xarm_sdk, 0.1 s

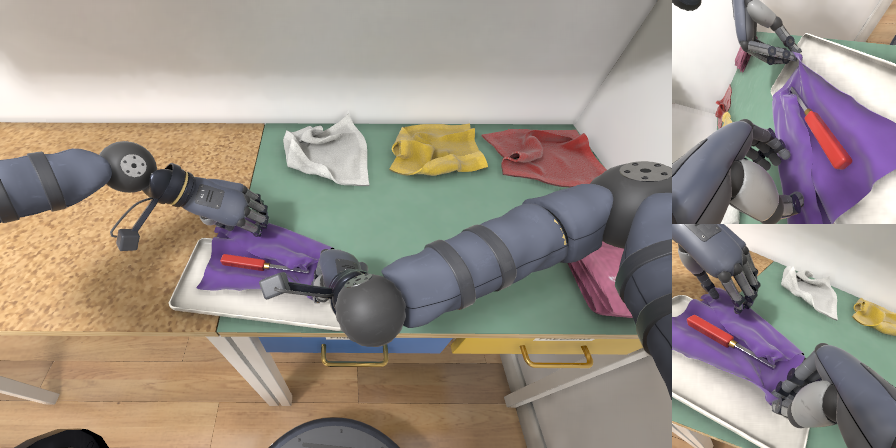R 369 58 840, -1 30 -95, 100 3 0, 0, tips 14 40 125, 21 50 125, 4 48 126, -13 47 122, -28 49 109. L 493 222 840, 33 -6 -94, 10 99 -3, 42, tips 15 -19 125, 21 -76 125, 4 -75 125, -13 -76 122, -27 -78 109. Base. Head 5 52. Camera 125 7 1345, 61 5 -79, 9 -100 0
right.set_servo_cartesian([369.1, 58.5, 840.3, -179.9, -17.6, 91.4])
right.set_gripper_position(0)
right.move_thumb(13.7, 39.9, 125.1)
right.move_index(20.8, 49.9, 125.5)
right.move_middle(4.2, 48.1, 126.0)
right.move_ring(-12.6, 47.2, 121.6)
right.move_little(-28.0, 48.9, 108.8)
left.set_servo_cartesian([492.9, 221.7, 840.4, -177.9, 19.7, 175.1])
left.set_gripper_position(370)
left.move_thumb(15.2, -18.6, 124.6)
left.move_index(20.6, -75.5, 125.3)
left.move_middle(3.7, -75.4, 125.2)
left.move_ring(-12.7, -76.0, 121.6)
left.move_little(-27.3, -77.6, 109.5)
base.move(0.0, 0.0, 0.0)
head.move(4.9, 51.9)

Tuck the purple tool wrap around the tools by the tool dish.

right.set_servo_cartesian([368.9, 58.5, 840.3, -179.9, -17.6, 91.4])
right.set_gripper_position(1)
right.move_thumb(17.3, 63.2, 115.6)
right.move_index(19.3, 38.5, 120.9)
right.move_middle(4.8, 40.7, 122.0)
right.move_ring(-12.6, 48.0, 121.6)
right.move_little(-28.0, 48.8, 108.7)
left.set_servo_cartesian([493.5, 221.2, 836.5, -177.9, 19.9, 175.1])
left.move_thumb(15.4, -18.6, 124.6)
left.move_index(20.5, -75.6, 125.3)
left.move_middle(3.8, -75.7, 125.6)
left.move_ring(-12.6, -76.1, 121.6)
left.move_little(-27.0, -77.6, 109.7)
